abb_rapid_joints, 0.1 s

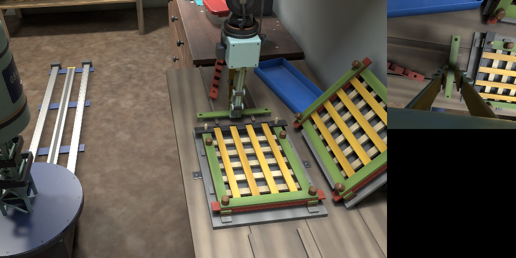R joints 16 53 99 0 29 -16, 805 -222 28, -1 0 -100, 0 -100 0, 23. Torso joints 165. Camera 563 -1141 706, 10 77 -63, 99 -13 -1
MoveAbsJ [15.9,52.8,98.7,-0.3,28.9,-15.8], vmax, fine, tool0;
g_MoveTo 22.6;
Set_torso [164.8];

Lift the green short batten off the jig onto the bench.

MoveAbsJ [16.0,53.2,99.1,-0.2,27.7,-16.0], vmax, fine, tool0;
g_MoveTo 0.0;
